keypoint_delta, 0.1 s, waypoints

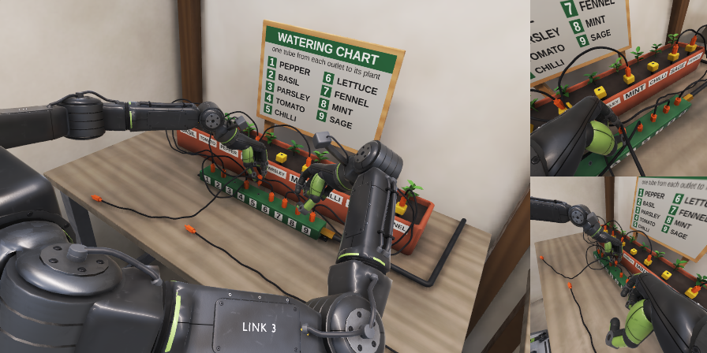R 106 475 619, -52 85 -6, 0 7 100, 26, tips 16 18 107, 16 75 107, 6 44 74, -10 41 66, -21 39 59. L 26 567 845, 27 91 -33, -73 -4 -68, 0, tips 15 -36 124, 16 -58 125, 6 -45 63, -10 -42 56, -22 -41 51. Base. Camera 664, 4 56 83, 100 -8 0

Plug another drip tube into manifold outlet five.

R500500500500500496500500505t500500500i500500500m500500500r500500500l500500500 L501521500505500505498499498t502481493i503516494m500500500r500500500l501500500 B500500500
